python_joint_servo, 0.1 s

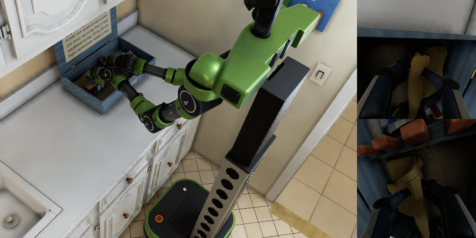R joints -21 28 61 143 37 44, 739 -28 77, 34 -2 -94, -94 5 -34, 4, tips 0 -10 143, 12 11 145, -12 11 145. L joints -15 24 67 -23 -34 -153, 738 88 76, 34 0 -94, 94 0 34, 6, tips 0 11 144, 12 -11 145, -12 -12 146. Torso joints 757. Base. Camera -265 1050 1539, 28 -58 -77, -79 -59 15
right.servo_j([-0.371, 0.490, 1.058, 2.503, 0.639, 0.760])
right.gripper.move(0.004)
right.move_thumb(0.000, -0.010, 0.143)
right.move_index(0.012, 0.011, 0.145)
right.move_middle(-0.012, 0.011, 0.145)
left.servo_j([-0.255, 0.420, 1.167, -0.405, -0.592, -2.675])
left.gripper.move(0.006)
left.move_thumb(0.000, 0.011, 0.144)
left.move_index(0.012, -0.011, 0.145)
left.move_middle(-0.012, -0.012, 0.146)
torso.move(0.757)
base.move(0.000, 0.000, 0.000)

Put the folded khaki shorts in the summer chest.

right.servo_j([-0.365, 0.509, 1.021, 2.575, 0.673, 0.709])
right.gripper.move(0.000)
right.move_thumb(0.000, -0.005, 0.140)
right.move_index(0.012, 0.006, 0.143)
right.move_middle(-0.012, 0.007, 0.143)
left.servo_j([-0.251, 0.435, 1.134, -0.358, -0.632, -2.708])
left.gripper.move(0.000)
left.move_thumb(0.000, 0.003, 0.141)
left.move_index(0.012, -0.006, 0.143)
left.move_middle(-0.012, -0.006, 0.143)
